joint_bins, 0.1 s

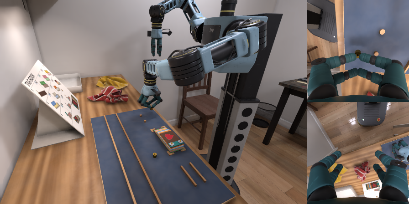R joints -14 136 29 129 -49 69 139, 353 -211 294, 0 0 -100, 0 100 0, 76, tips 19 -45 131, 19 47 132, -19 47 132, -19 -47 132. L joints 72 28 -96 103 -109 79 103, 404 50 47, 0 -1 -100, 91 42 0, 4, tips 19 10 109, 19 -10 109, -19 -6 107, -19 6 108. Torso joints 723. Base. Camera 454 801 440, -8 -90 -43, -100 8 2

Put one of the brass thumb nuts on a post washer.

128 128 128 128 128 128 128 153 128 126 128 128 132 128 128 132 128 128 124 128 126 146 130 140 127 128 148 0 128 128 128 128 129 128 128 128 128 128 127 128 128 128 128 128
